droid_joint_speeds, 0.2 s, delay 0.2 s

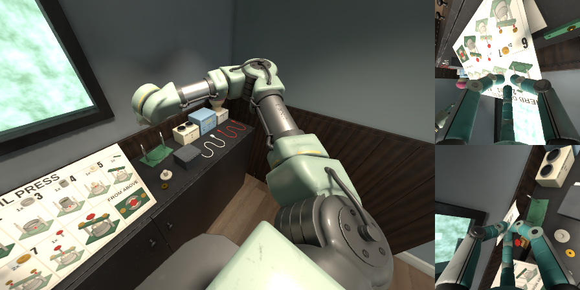R joints 112 40 -106 115 72 -92 -60, 642 -203 347, 85 -13 -50, -50 7 -86, 0, tips 0 -8 146, 5 4 146, -6 4 146. L joints 38 80 -44 127 81 -42 -35, 494 296 201, 67 -47 -58, 26 87 -41, 12, tips 0 14 147, 12 -7 147, -12 -7 147. Torso joints 388. Base. Head -43 39. Camera 89 -56 614, 57 -53 -63, -68 -73 0

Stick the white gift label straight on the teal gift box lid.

[-0.01, 0.00, 0.00, 0.00, -0.03, 0.01, 0.02, 1.00, 0.000, 0.000, 0.000, 0.000, 0.000, 0.000, 0.000, 0.000, 0.000, -0.01, 0.01, 0.00, -0.02, 0.02, 0.02, -0.03, 0.91, 0.000, 0.000, 0.000, 0.000, 0.000, 0.000, 0.000, 0.000, 0.000, 0.000, 0.000, 0.000, 0.00, 0.00, 0.00]
